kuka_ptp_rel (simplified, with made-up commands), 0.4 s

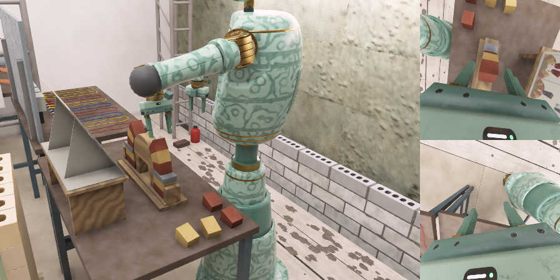R joints 45 72 -80 121 83 -81 2, 296 -333 181, -1 1 -100, -96 27 1, 59. L joints 78 46 -97 122 120 -117 -109, 307 217 275, -21 21 -95, 72 70 0, 65. Torso joints 473. Base. Camera -108 1388 800, 17 -90 -41, -98 -20 2

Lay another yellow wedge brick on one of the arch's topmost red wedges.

R: PTP_REL {A1 -0.01, A2 0.01, A3 0.01, A4 -0.09, A5 0.03, A6 0.07, A7 -0.13}
L: PTP_REL {A1 -7.51, A2 10.53, A3 -3.70, A4 9.53, A5 -10.80, A6 1.65, A7 -0.80}
L: GRIP(67.9)
